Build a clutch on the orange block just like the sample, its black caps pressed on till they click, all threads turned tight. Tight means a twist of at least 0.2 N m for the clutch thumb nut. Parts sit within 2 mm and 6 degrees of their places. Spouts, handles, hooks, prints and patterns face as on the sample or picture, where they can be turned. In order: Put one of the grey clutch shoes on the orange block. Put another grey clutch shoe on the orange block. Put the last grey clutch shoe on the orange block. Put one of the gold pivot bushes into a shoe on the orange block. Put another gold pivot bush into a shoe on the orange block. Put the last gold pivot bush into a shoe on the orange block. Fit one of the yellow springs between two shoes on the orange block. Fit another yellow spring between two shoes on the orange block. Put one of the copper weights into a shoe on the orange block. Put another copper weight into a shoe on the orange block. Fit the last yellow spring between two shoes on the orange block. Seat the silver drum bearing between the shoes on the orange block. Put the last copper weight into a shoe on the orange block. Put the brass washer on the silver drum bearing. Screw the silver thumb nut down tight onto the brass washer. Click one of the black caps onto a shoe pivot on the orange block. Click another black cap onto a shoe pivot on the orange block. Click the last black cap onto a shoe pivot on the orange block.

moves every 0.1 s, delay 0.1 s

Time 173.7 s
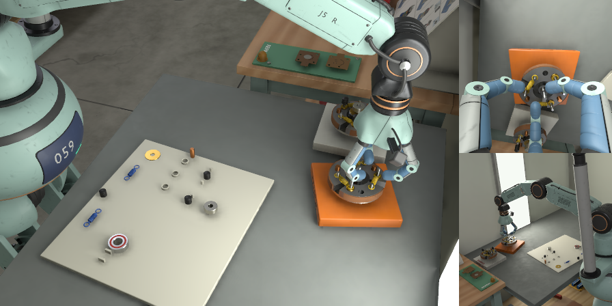C542 R565658415500600500413500549039t500472633i524514632m477513633e485565431

R458491491501505500500
R450495489500507500500
R447497488500509501500
R447499488500511501500
R448500489500512501500
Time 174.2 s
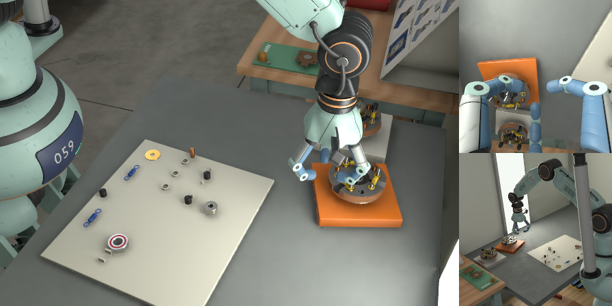C542 R540655409501600500421501561040t500472633i524514632m476514633e472541428

R447501489500512501500
R447501489500512501500
R448502488500512501500
R448503488500513501500
R449503489500512501500
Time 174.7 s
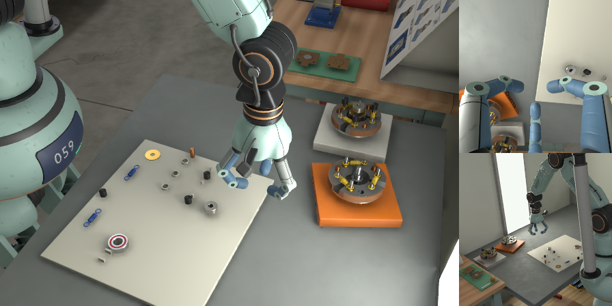C542 R512656402501600500438501578040t500472633i524514632m476514633e459528424

R448504489500512501500
R447505488500512501500
R448506488500512501500
R449507489500512501500
R449509489500513501500
